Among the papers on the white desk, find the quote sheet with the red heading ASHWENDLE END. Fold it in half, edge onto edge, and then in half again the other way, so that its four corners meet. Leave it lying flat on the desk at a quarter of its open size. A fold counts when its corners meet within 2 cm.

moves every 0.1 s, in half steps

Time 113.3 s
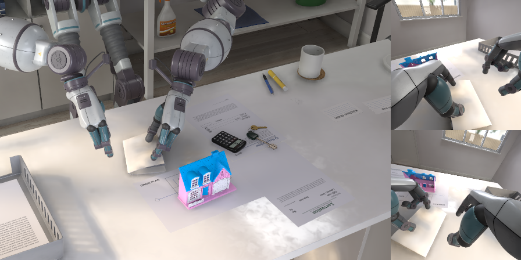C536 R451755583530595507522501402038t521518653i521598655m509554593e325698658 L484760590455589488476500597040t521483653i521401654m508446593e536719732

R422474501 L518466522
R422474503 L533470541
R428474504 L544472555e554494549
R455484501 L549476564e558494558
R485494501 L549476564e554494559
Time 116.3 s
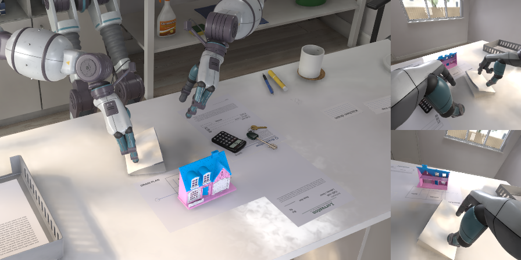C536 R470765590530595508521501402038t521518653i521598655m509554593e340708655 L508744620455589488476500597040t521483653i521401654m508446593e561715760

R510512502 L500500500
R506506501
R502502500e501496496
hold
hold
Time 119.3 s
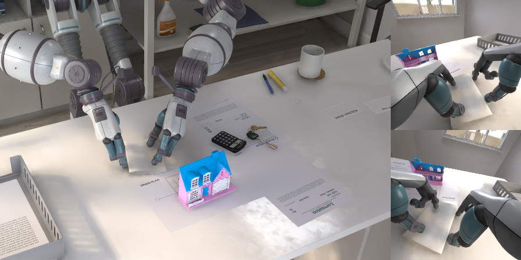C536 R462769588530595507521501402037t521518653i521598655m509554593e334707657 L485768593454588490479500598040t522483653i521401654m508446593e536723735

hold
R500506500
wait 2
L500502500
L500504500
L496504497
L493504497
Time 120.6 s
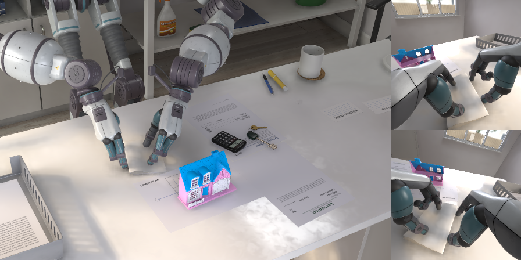C536 R462769588530595507521500402037t521518653i521598655m509554593e334708658 L482768593454588490479500598040t521483653i521401654m508446593e535723734

L496504497
hold
hold
R497490506i500500499e494488497
R496476511e491482496 Lt500499500i500500501
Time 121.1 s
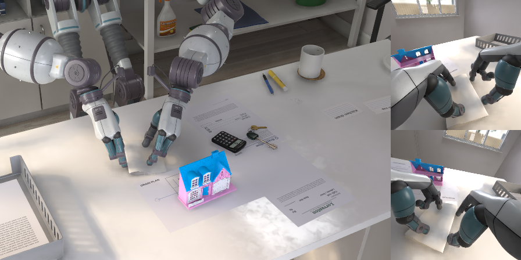C536 R462767589530595507521500402038t522518653i521598654m509554593e333707657 L482768592454588490479500598040t522484653i521401654m508446593e534723734

R508472524 L500502500
R517486536i500500501
R516506532i500500501 L500502500
R511520518
R505526507
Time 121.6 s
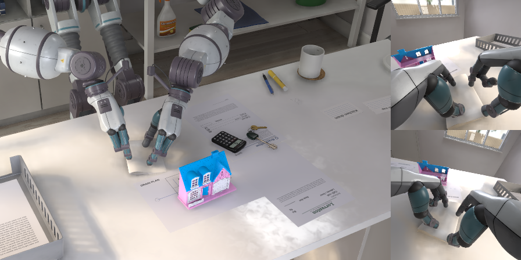C536 R465767595530595507521501402038t522517653i521598655m509554593e333707658 L482768592454588489478501598039t522483653i521401655m508446593e534723734

R502524500 Lt500499499
R500518500 Li500500499
R500516500t499501500
R500518500
Lt500501501
Ri500501500
hold
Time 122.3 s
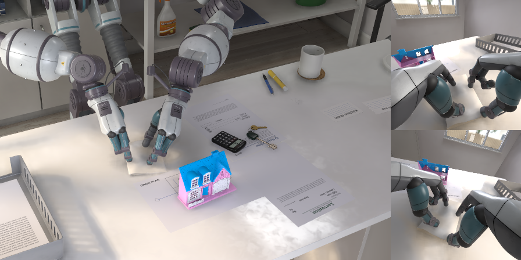C536 R465769595531595506521500402038t522517653i522598654m509554593e333709658 L482768593454588489478500598039t522483653i521401654m508446593e534723734

hold
hold
Rt499502500 Lt499501500
hold
hold
hold
Rt498502500i499501500
hold
hold
hold
Ri500501501
Rt499502500 L501504496
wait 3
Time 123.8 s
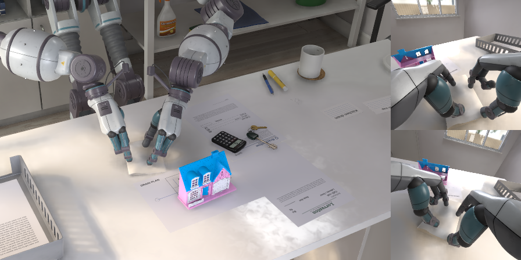C536 R465769595531595506521500402038t521518653i521598655m509554593e333709658 L482768592454588489478500598039t521483653i521401654m508446593e534723734

R500496498
R501478496e502484490
R505480485
R507496477t501500500
R503514482t501499500i500499499
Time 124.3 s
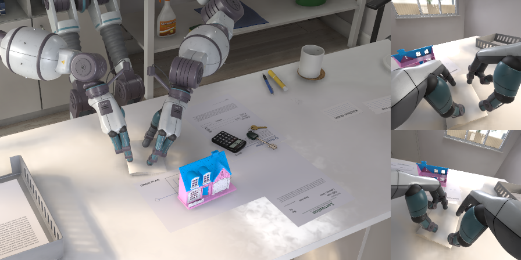C536 R466767592530595507521501402037t521519653i521599655m509554593e335707657 L482768592454588490478500598040t521484653i521401654m508446593e534723734

R500522492
R498524498 Lt500499500
R498520500
hold
R500516502 Lt499499499
R500516500
Ri500501501
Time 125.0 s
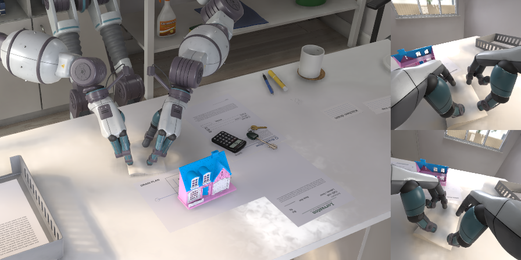C536 R466769592531595507521500402038t522518653i522597654m509554593e335708657 L482768592454588489478500598039t521483652i521401654m508446593e534724734

hold
Rt499500500
hold
R500514502i499502500 Lt500500501
R500500502t499501500
R500486498i499502500
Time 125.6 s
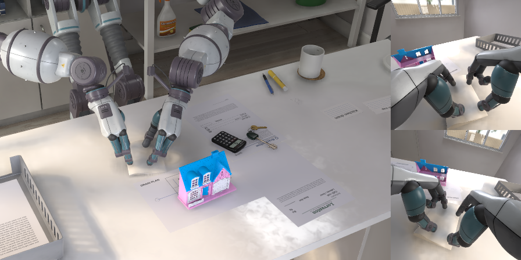C536 R466768592530595507521500402038t522518653i521598655m509554593e335708657 L482768592454588490478500598039t521483653i521401654m508446593e534724734

R505480487
R507484477
R503502482i500499500e509494494 Lt500499500
R502520492e504500499
R498526498 Lt501499500
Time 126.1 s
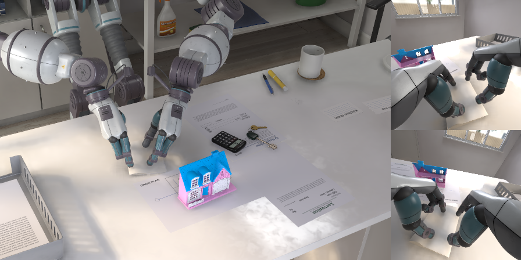C536 R466768588530595508521501402038t521518653i521598655m509554593e337707656 L482768592454588490478500598039t522483653i521401654m508446593e534723734

R500524500
R500518502
Lt501500500
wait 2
Lt501501500
Rt501500500
Ri501500500
hold
R502506502
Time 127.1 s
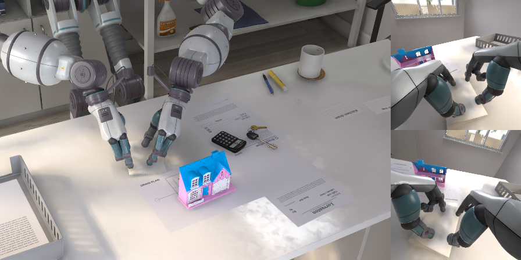C536 R466769588531595507521500402038t522518653i522598655m509554593e337708656 L482768592454588489478500598039t523483653i521401654m508446593e534724734

R502496500i500501500
R506482491t499500500i499500500 L500502498
R507474483 Lt501500500i500499501
R505490485
R500516492
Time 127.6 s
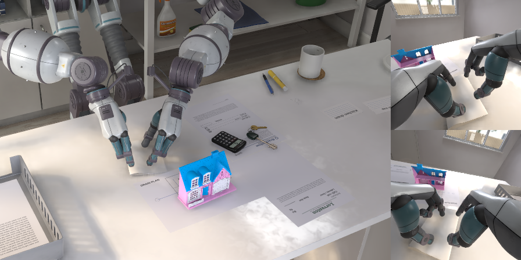C536 R467765586530595507521501402038t521518653i521598655m509554593e339707655 L482768592454588489478501598040t524484653i521401655m508446593e534723734

R499528496
R498526498
R500518498
R500516500
R500516500
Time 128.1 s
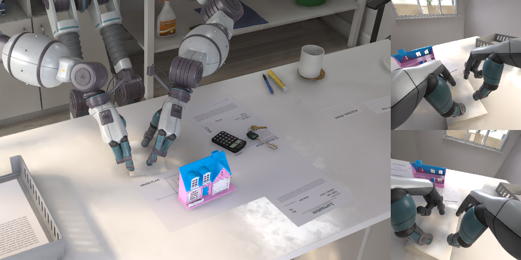C536 R467769585531595507521500402038t521517653i521597654m509554593e339709656 L482768592454588489478501598039t524483653i521401655m508446593e534724734

hold
Rt500501500 Li500500499
Lt499501500
Rt500502500i500501500
Ri500502500
hold
R500516500
hold
Rt500502500i499502501
hold
R500512500
R500504500e501492496
R501488494t500502500
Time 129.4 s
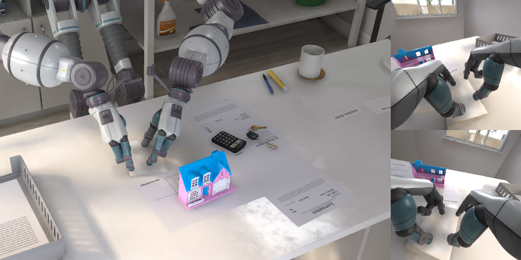C536 R467769585530595507521500402038t521518653i521598655m509554593e339708656 L482768592454588489478500598039t524483653i521401654m508446593e534724734

R502474488
R503486484t500501500 Lt499501500i500500501
R503508486t500499500i500499499
R502522490
R501522496
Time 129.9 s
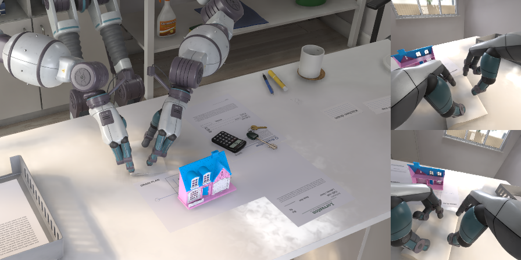C536 R468768582530595508521501402037t521519653i521598654m509554593e341707655 L482768592454588489478501598040t523484653i521402655m508446593e534723734

R500520498 Li500499500
R500516500
Ri500501501
hold
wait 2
Ri500502500
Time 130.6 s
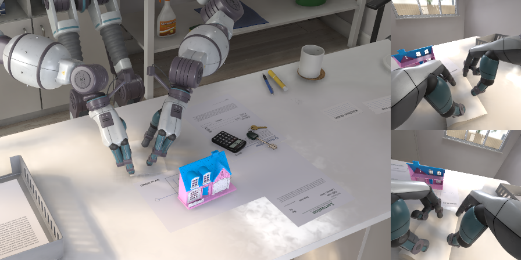C536 R468769582530595507521500402038t522517653i522597655m509554593e341708655 L482768592454588489478501598040t523484653i522401654m508446593e534724734

hold
Li500500499
hold
Ri500503500
Lt501500500
Rt500501500 Li500500501
Rt499501500
L500500498
L504488499
Ri499503501 L508476500e515484499
L514466501t499500500
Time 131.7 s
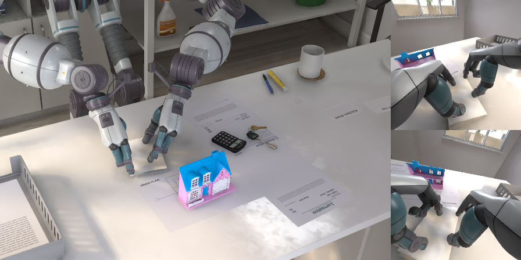C536 R468769582530595507521500402038t521518653i522597655m509554593e341708655 L483764593454588489478501598040t524484653i521401655m508446593e536722734

Ri499504501 L516462501t498500500
Rt499501500 L516458501
Ri500504500 L520454502
L528458503
L538464505
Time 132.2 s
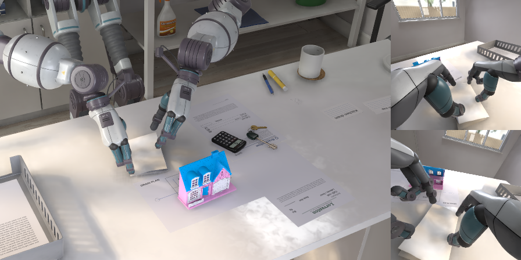C536 R468769582531595506521500402037t521518653i521597655m509554593e341708655 L489752594454588489478501598040t522484653i521401655m508446593e540717735

L552474506
R500514500i500504500 L564482508e533480519
R498502502 L569486511
R495488503i499504500 L565488513
R489474504i499503500e484482497 L539494508
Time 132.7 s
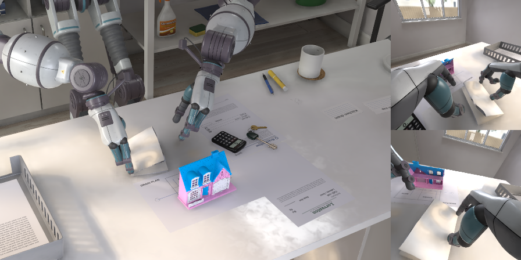C536 R467767582530595507521501402039t521519653i521601655m509554593e340708655 L505747597454588489478500598040t522484653i521401655m508446593e548713740

R480466508t500501500i500501500e476476499 L514496503
R461468511t501505500i501495500m500500498
R449474512t501509499i501489499m500499496 L500500500
R443480511t500498500i500498500m500499500 L498504500
R449480512t500495500i500501500m500500501
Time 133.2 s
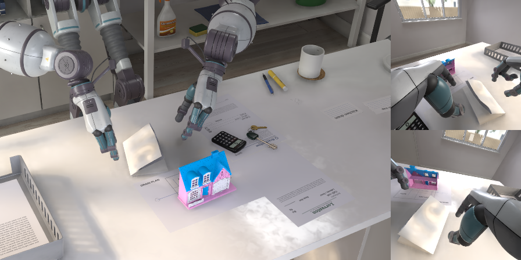C536 R455760585530595507521501402031t521523653i522596655m509554591e329702657 L505747597454588489478500598040t522484653i521401655m508446593e549713740

R468488510
Ri500501500m500501501
L502502500
hold
hold
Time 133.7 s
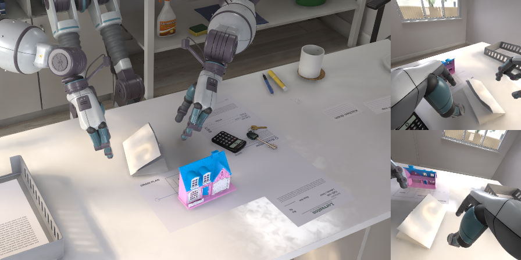C536 R453759586530595507521501402038t521518653i522598655m509555593e325701659 L505747597454588490478500598040t522484653i521401655m508446593e549713740

R500500500 L500500500
L500498502
L500498502
hold
hold
L494500499
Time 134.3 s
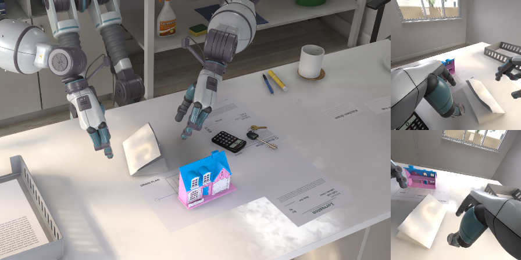C536 R453759586530595508521501402038t521518653i522598655m509555593e325701658 L505747597454588489478500598040t522484653i521401655m508446593e549713740

L469498494500498500500
L441496489500496500500
L424496483500494500500
L426498484500494500500
L440510486e476506479
